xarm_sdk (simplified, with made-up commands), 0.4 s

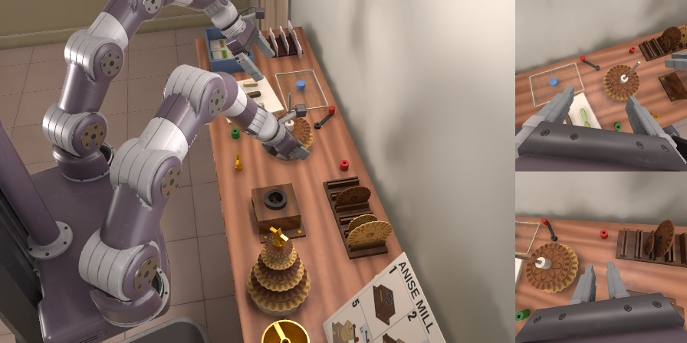R 566 90 130, 63 4 -78, 5 -100 -1, 23. L 590 357 226, 46 -36 -81, -69 -72 -8, 94. Base. Camera 96 -701 1035, 27 63 -73, 90 -43 -3
right.set_servo_cartesian([566.5, 90.5, 129.8, -178.9, -38.9, 2.0])
right.set_gripper_position(212)
left.set_servo_cartesian([590.5, 357.2, 225.7, -174.3, -35.4, -47.4])
left.set_gripper_position(850)
base.move(0.0, 0.0, 0.0)

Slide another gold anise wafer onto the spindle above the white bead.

right.set_servo_cartesian([562.7, -11.9, 140.6, -179.2, -36.1, -5.1])
left.set_servo_cartesian([590.0, 357.2, 225.9, -174.2, -35.3, -47.4])
base.move(-0.1, 0.0, 0.0)
